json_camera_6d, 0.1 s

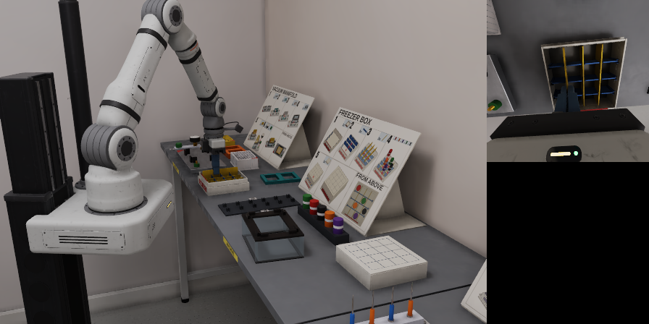R -96 30 1706, 3 96 27, 31 25 -92, 1. Base. Camera 1410, -3 -96 -28
{"arm": {"position": [-0.096, 0.030, 1.706], "rotation": [0.952, -0.108, 0.287, 0.305, 0.254, -0.918], "gripper": 0.001}, "base": [0.000, 0.000, 0.000]}

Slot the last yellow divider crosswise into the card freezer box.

{"arm": {"position": [-0.095, 0.035, 1.707], "rotation": [0.952, -0.108, 0.287, 0.305, 0.254, -0.918], "gripper": 0.000}, "base": [0.000, 0.000, 0.000]}
